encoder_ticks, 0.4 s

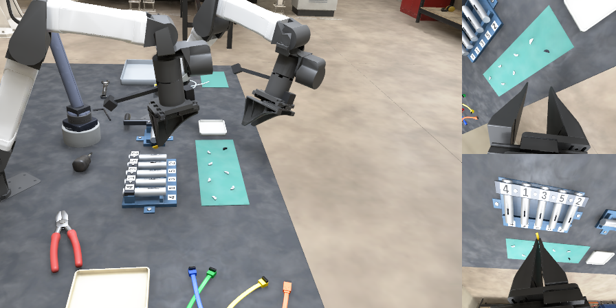R joints 46 25 74 74 88 -15, 323 -38 116, 5 11 -99, -87 49 1, 3. L joints 5 36 64 85 70 -5, 413 215 101, -13 -33 -94, 13 93 -34, 40. Camera 926 -707 588, -46 74 -49, 84 55 5
2566,2334,2891,2889,3045,1880,3,2106,2462,2782,3021,2848,1993,40

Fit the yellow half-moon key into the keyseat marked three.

2560,2380,2894,2883,3074,2072,0,2106,2462,2782,3021,2848,1993,40
